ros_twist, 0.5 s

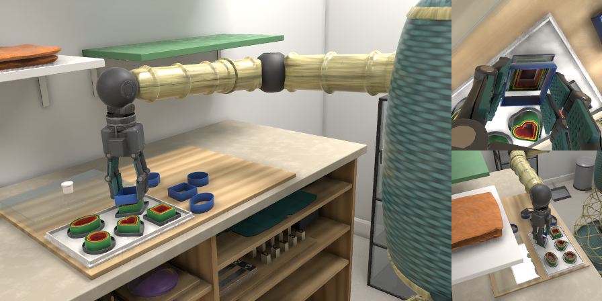R 731 126 75, 0 0 -100, -92 -38 0, 49. Camera 47 834 469, 49 -82 -31, -86 -50 -4

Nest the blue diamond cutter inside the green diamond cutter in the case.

twist: {linear: {x: -0.002, y: 0.000, z: -0.044}, angular: {x: 0.00, y: 0.00, z: -0.02}}
gripper: {position: 0.045}
